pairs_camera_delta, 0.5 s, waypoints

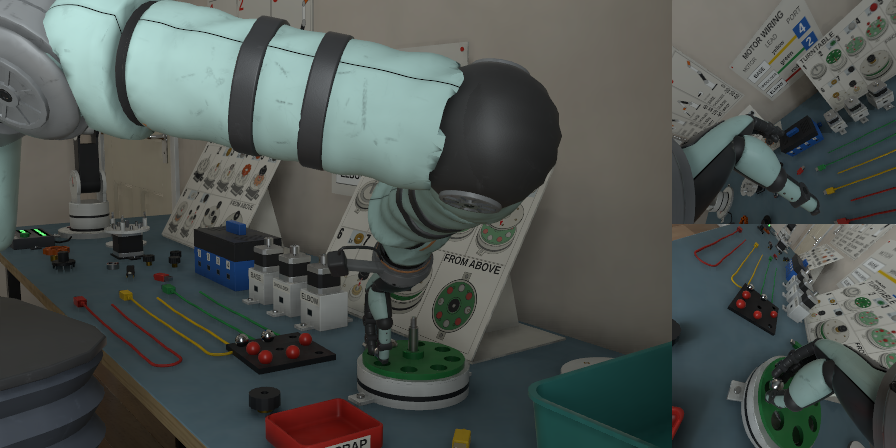R 53 146 862, -1 99 16, -11 -16 98, 16, tips 12 22 105, 21 50 105, 6 52 106. L -337 -212 1157, 0 99 15, -64 11 -76, 81, tips 13 10 103, 18 -89 104, 3 -90 105. Base. Camera 339, 0 -99 -16

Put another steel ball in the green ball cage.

R: position x=-45 y=-33 z=+49 rotation rx=-0.1 ry=+4.5 rz=+0.8 grip=+17 thumb thumb_x=+0 thumb_y=-6 thumb_z=+0 index index_x=+0 index_y=+11 index_z=+0 middle middle_x=+0 middle_y=+10 middle_z=+0 | L: position x=+0 y=+0 z=+0 rotation rx=+0.0 ry=+0.0 rz=+0.0
